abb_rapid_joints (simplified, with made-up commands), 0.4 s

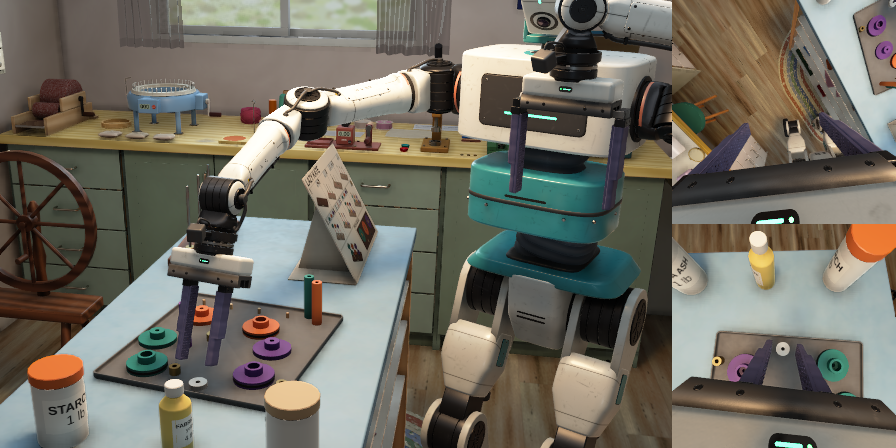R joints 85 28 -109 43 -77 51 0, 707 -299 815, 36 9 -93, 23 -97 0, 44. L joints 122 39 -96 102 -62 99 -116, 410 161 1101, 0 0 -100, 0 -100 0, 128. Torso joints 347. Base. Camera 1489 536 1419, -77 -55 -32, -59 81 1
T_ROB_R: MoveAbsJ [85.2,28.3,-108.9,43.5,-77.4,50.6,0.4], v10, fine, tool0;
T_ROB_R: g_MoveTo 43.8;
T_ROB_L: MoveAbsJ [122.4,38.7,-96.1,102.2,-62.3,98.6,-115.7], v10, fine, tool0;
T_ROB_L: g_MoveTo 128.0;
Set_torso [347.0];
Set_base [0.0,0.0,0.0];

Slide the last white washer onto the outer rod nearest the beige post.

T_ROB_R: MoveAbsJ [84.7,27.6,-108.5,42.0,-77.2,50.4,-0.8], v20, fine, tool0;
